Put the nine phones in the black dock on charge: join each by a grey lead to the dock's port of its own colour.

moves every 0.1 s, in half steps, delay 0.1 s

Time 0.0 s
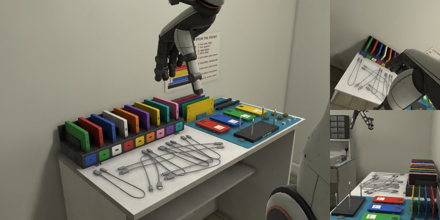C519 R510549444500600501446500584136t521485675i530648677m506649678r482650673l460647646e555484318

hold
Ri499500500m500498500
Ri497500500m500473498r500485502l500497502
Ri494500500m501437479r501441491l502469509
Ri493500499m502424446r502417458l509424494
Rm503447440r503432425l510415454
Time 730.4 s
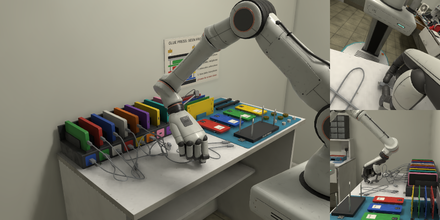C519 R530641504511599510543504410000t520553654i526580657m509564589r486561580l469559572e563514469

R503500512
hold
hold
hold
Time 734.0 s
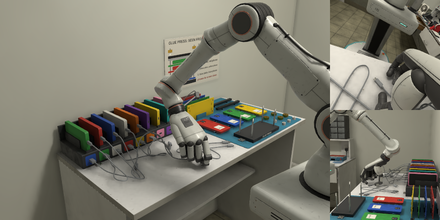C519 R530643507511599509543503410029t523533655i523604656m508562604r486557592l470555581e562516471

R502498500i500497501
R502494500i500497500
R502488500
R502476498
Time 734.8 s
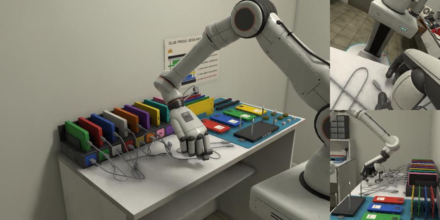C519 R530637507510599510549504413027t523532655i523600656m509562605r486557594l470555584e563513469

R498470524506454502500
R497476532508452503500
R497484536508454503500
R497490540508454503500
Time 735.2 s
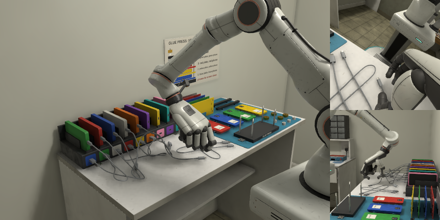C519 R529632512503599516575509434027t523532655i523600656m509562605r486557594l470555584e564509463

R497494544508454503500
R496492548508452503500
R496492548506452502500
R494494550506454500500
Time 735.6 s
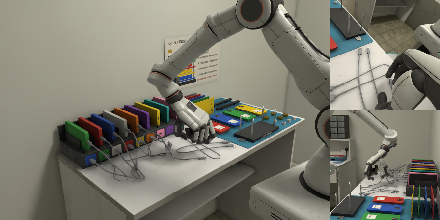C519 R528630522494598520593513465027t523532655i523600656m509562605r486557594l470555584e565506461

R496496548506454500500
R496498546504452500500
R497500542502454498500
R497504542502454496500
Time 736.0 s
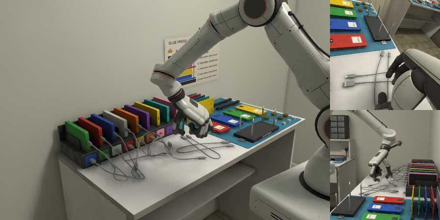C519 R526629532486597519599514500027t523532655i523600656m509562605r486557594l470555584e567505460

R499506536500452496500
R500506528498452496500
R500506522498458498500
R501510512498468498500
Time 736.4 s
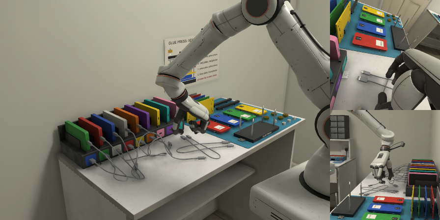C519 R524631540484598512593511535027t523532655i523600656m509562605r486557594l470555584e568504460

R502510504498476498500
hold
hold
hold
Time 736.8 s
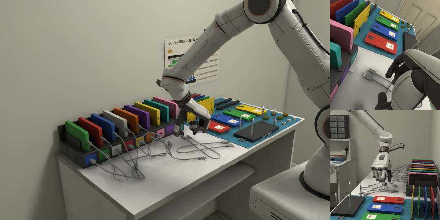C519 R524633541483598507585511551027t523532655i523600656m509562605r486557594l470555584e569503460

hold
R495506510
R482522529502504500500
R477534536
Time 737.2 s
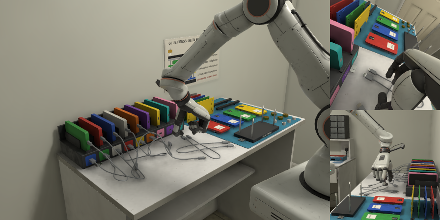C519 R523634543483598508586511550027t523532655i523600656m509562605r486557594l470555584e569504461

R488532521
R500524504
R504516498
R502512498
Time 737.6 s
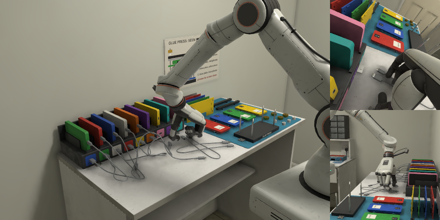C519 R521641547484598509586510549027t523532655i523600656m509562605r486557594l470555584e564510466

R504508500
R506506502
R510502505i500501500
R511500507
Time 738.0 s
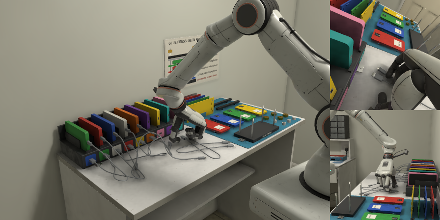C519 R521642547484598509586510549027t523532655i524598655m509562605r486557594l470555584e564511466

R513500509i499503501
R515500511i499503502
R517500511
R515502509i499503502
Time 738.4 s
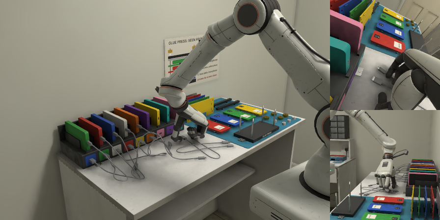C519 R523642550484598509586510549027t523533655i524599656m509562605r486557594l470555584e565511467

R510502505
hold
Ri499504502
hold
R502504500500500500500t501507500i500496501
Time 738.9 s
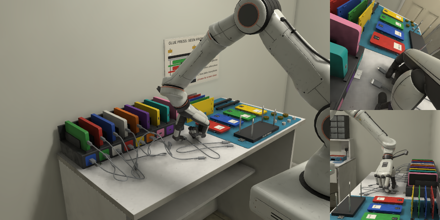C519 R525642551484598509586510549027t523533655i523599656m509562605r486557594l470555584e565511468

R500506500500500498500
R496508502500500496500i501495500
R492510501502500496500t501503500i501495500
R490508503502498496500i500499500
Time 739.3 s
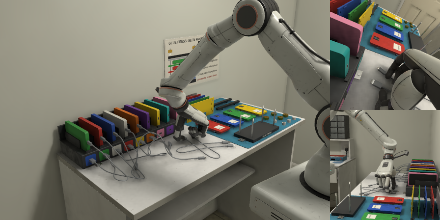C519 R524642551487599510587507549019t524539655i524596656m509562605r486557594l470555584e564512468

R490506505i500501500
R491506509500498498500t500502499
R493506511502498496500t500503500
R493504509
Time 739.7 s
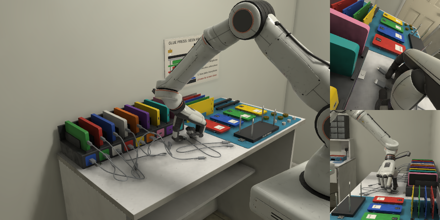C519 R523643553490599512587503550016t525542655i524596655m509562605r486557594l470555584e562514469

Rt500502500
R500504502t500502499i500501501
hold
hold
Rt500501500
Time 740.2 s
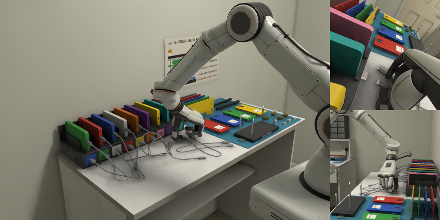C519 R522643554491599513587502550013t525545654i524596655m509562605r486557594l470555584e561516469

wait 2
Rt500498500i500500501
Rt500500499i500498500m500500497r500500497l500501498
Rt499501500i500498501m500500501r500500501l500500501
Ri500497502m500500501r500500501
Rt500502501
Ri500497501
Ri500496500
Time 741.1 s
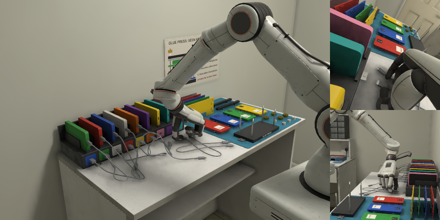C519 R522643554491599513587502550011t524546654i524594656m509562605r486557594l469555585e561516469

Rt500501500i500500501
R500506496t500502500
R501508492498498504500
R501508490496496504500t500502500
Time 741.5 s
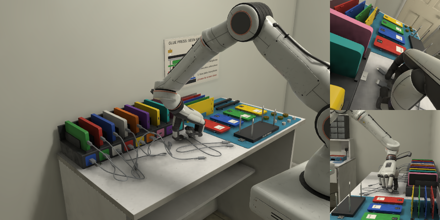C519 R522643554491599513587502550009t524547655i524594656m509562605r486557594l469555585e561515469

R498508496496498502500
R498508500498500498500i499500500
R498508500t500501500
R498506500
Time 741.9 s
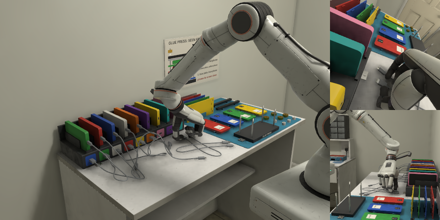C519 R522643554491599512586502551008t525549655i524595656m509562605r486557594l469555585e561516469

Rt500501500i500501501
Rt500496500
Rt500499499i500498500m500500499r500500499l501500499
Ri500498501m500500501r500499500l501500500
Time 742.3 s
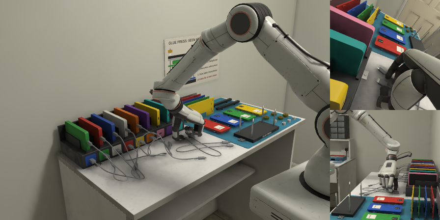C519 R522643554491599512586501551009t525549655i524596655m509562605r486557594l469555585e560516469

R500504500t500502500i500496501m500500501
hold
Ri500501501
R498504498r500501500
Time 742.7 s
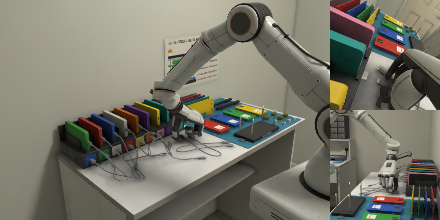C519 R522643554491599512586501551008t525549655i524594656m509562606r486556594l470555585e561516469

Rt500501500
Rt500497499i500499500m500500499
Rt500499498i500496499m500500497r500500498l500501498
Rt500502498i501494499m500499495r500500496l501500496
